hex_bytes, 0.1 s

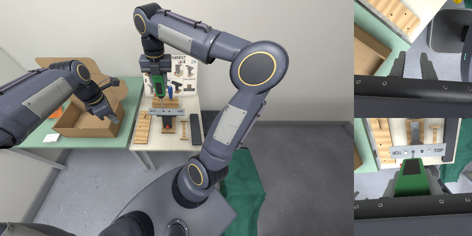R -75 336 428, 1 100 -1, 100 -1 0, 42. L -266 419 311, 11 99 7, 56 -1 -83, 28. Base. Camera 696, 0 80 60, 100 0 0

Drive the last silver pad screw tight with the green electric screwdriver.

8027AD811800800800B7B800800800800800800BFD800800800
